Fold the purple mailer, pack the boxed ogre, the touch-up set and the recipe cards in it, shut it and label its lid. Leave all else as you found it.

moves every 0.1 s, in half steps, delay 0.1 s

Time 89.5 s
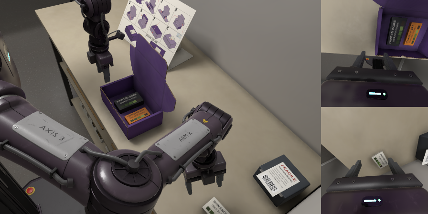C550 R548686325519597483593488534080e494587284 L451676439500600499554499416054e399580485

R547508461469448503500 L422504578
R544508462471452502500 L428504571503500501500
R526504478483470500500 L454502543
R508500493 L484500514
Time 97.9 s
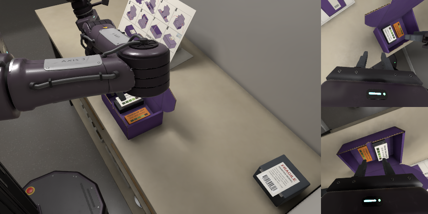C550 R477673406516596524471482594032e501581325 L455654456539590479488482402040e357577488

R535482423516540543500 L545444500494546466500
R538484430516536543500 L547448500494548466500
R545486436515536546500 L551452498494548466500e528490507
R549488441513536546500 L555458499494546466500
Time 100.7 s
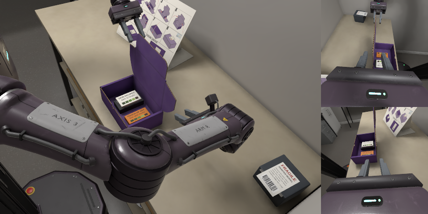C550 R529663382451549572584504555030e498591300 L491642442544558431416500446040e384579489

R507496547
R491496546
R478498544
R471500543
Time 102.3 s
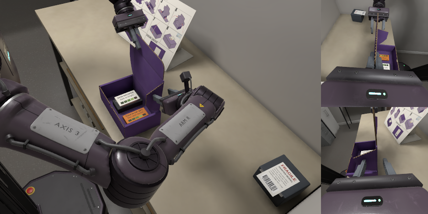C550 R510662402452550572584503554050e496599297 L492644439544558431416500446002e385580489

R484500538500500500467
R490498536
R488498532500500500479
R494498524
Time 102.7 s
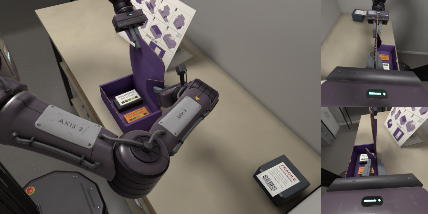C550 R508662410452550572584504554010e496600301 L491644440544558431416500446002e385580489

R491498516
hold
R492498512502500499500
hold
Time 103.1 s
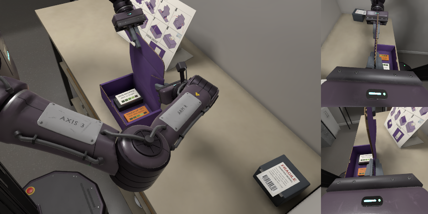C550 R508662411451550571584504554006e497600303 L491644441544558431416500446002e385579489

hold
R495498504502504499500 L503498497499498498523
R500498500502506499500 L500498506
L496492512
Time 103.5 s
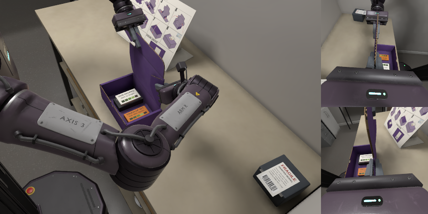C550 R508662412452550572584504554006e497600302 L491644441543558431415500447002e385579489

R500498496 L489486521
L471480543506498504500
L461480566514500510500
L477496577519502510500
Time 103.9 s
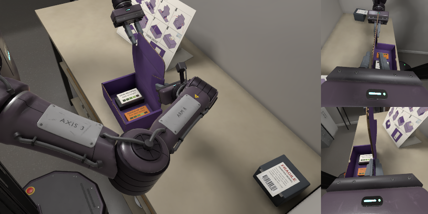C550 R509662411453550573585504552006e496601301 L488641449543561434416500446025e380576489

L501520577519502512475
L513548559520502514500
L513570536520502514500e565496484
L500584511519502512500e550502490
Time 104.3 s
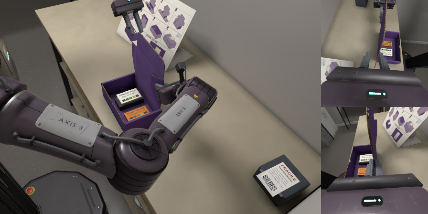C550 R508662412453550573585504552006e496601302 L488648463536573442415500447019e390573487

L481580494519500510500
L452550480
L431514468499500498500
L437500462489500493500
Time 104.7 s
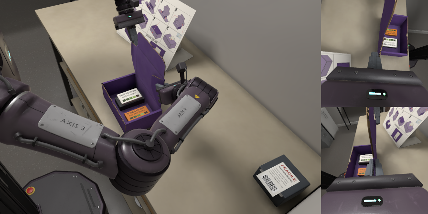C550 R509662411453550573585503553006e496601301 L482661461532580450415500447000e385575489

L456498457481500490500
L477498449479502489500
L490498444479502489500
L501498446481502488500
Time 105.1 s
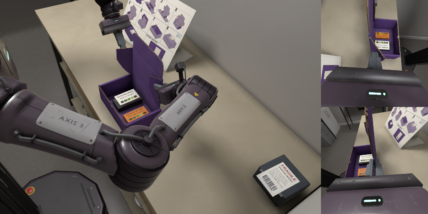C550 R507662411451550571583504555006e497600303 L474661453538571440415500447000e376580490

R504498499503508497500 L505498451483502489500
R490500491511506483500e488506462 L491506459489502493500
R472502483520504469500e480506435 L473514467495500498500
R464506477525504463500 L465520475
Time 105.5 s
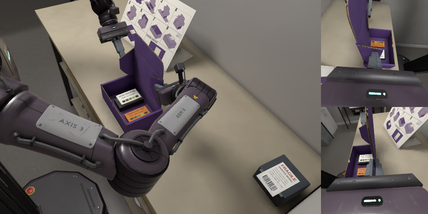C550 R507663410456550575584493553006e494601294 L473662444541562433415500447000e373583490

R464508477524502461500 L466526477
R467512480525502463500 L471530479
R468514484527500462500 L474534482
R468518484527500462500 L477536485
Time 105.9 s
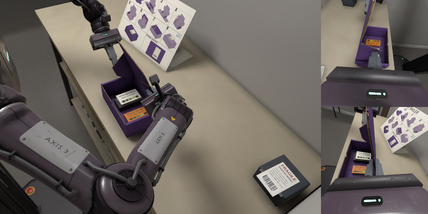C550 R499665405472546584578460548006e488602281 L466668439542562433415500447000e370585490

R470520483523500466500 L480534486e504506499
R481514488514500480500 L488520492
R490506495504500494500
R496502500
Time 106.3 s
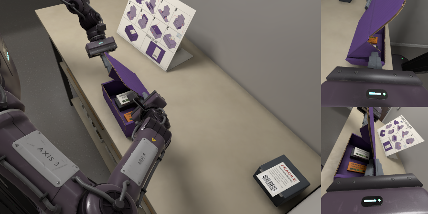C550 R495667403481540590567439541006e484603276 L463674437541562433415500447000e370586489

hold
L499492503
L496462523
L495428544
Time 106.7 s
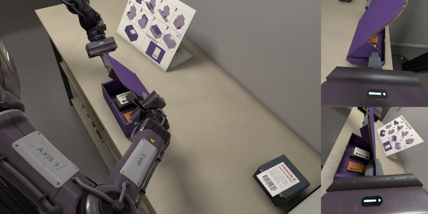C550 R495667403481540590567438541006e484603276 L463673438541562433415500447000e368585490

L502404535
L511398511
L518414474
L524438438e520482503
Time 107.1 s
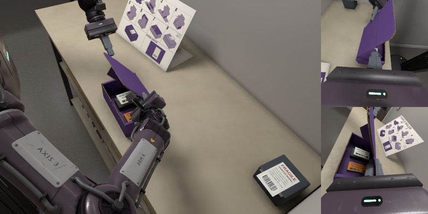C550 R495667403481540590567438541006e484603276 L464652444542562433415500447000e363580489

L527462411
L522480404
R497502497502502499500 L494508421494494496500
R497504497503504497500 L468532444491484493500
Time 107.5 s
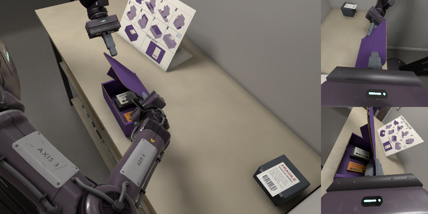C550 R495667403481539590567438541006e484604276 L469646425542561433415500447000e368580490

R494504496504504494500 L465548451493466494500
R496502500504506494500 L474558448497452497500
R496500501504506494500 L491564448497444499500
R497498503507504495500 L506564453497442499500e539554496
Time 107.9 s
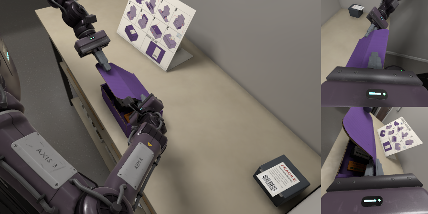C550 R494669402484538591564434540006e483604275 L464656415562557446434501425000e363587489

R497498503507504495500 L517564466497444499500e563564492
R494500500507502495500 L523562476498448501500
R492500501507502495500 L526554488501462502500
R491502499507502495500 L525544499500478500500
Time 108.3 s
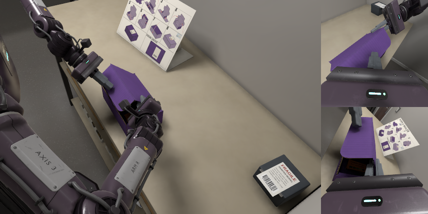C550 R494670401487536592560429537006e482605274 L468669408578556473468500405000e375601486

R489504500510500492500 L519538506500490500500
R486508497512500487500 L511536507
R482512496516498481500 L501538504502500499500
R479518495521498475500 L493540498
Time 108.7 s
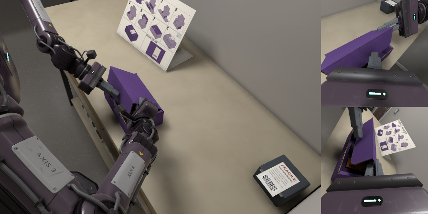C550 R493672400492532594553421532006e480607274 L472676409580556479474499403000e379606484

R479520495520498473500 L487534494
R481520494519496476500 L485520495
R483516496515496482500 L485508493
R486514497508498488500 L485500493
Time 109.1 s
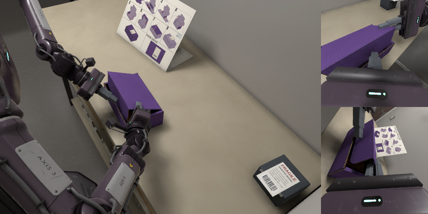C550 R490676399497522597537410522006e479611274 L469682407580556479474500403000e379609483

L490498495e504500500
Re507500508
hold
hold
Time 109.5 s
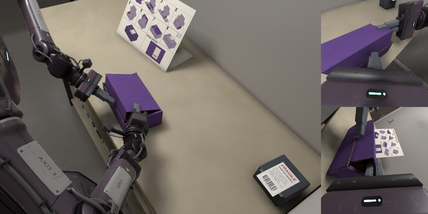C550 R489677399497519598532407519006e479612275 L468682406580556479474500403000e379609483

hold
hold
L497498499
hold
hold
L497500499
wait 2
L479474489501508508500
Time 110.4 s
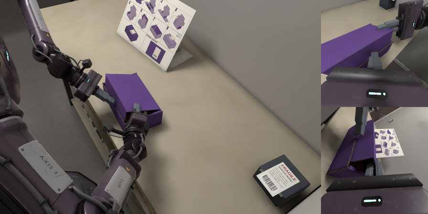C550 R489677399497519598532407519006e479612275 L467682406580556479474500403000e379609483

L465448481502518516500
L479432491501522519500
R497502499501498502526 L502430506501522519500
R497502499 L524458531503522518500e514434516
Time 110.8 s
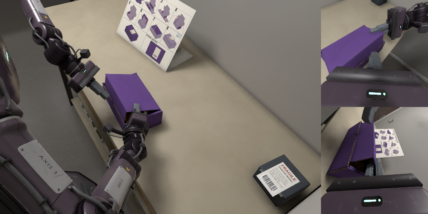C550 R489677399497519598532407519006e479612275 L464669404569566468461497408000e376597487

R497504499 L542490550503520520500
R495508498 L546516553501518519500
R494510496 L538526546501514515500
R496506489502500499500 L521518527501508508500
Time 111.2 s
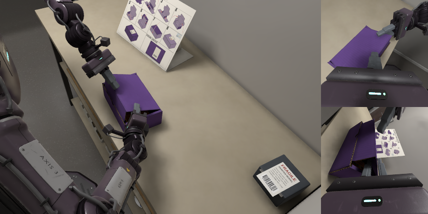C550 R489679399496519598533407519032e479613275 L473671415555574461449492414000e382590488

R495504474
R494498449
R499488428
R503484411 L497500499
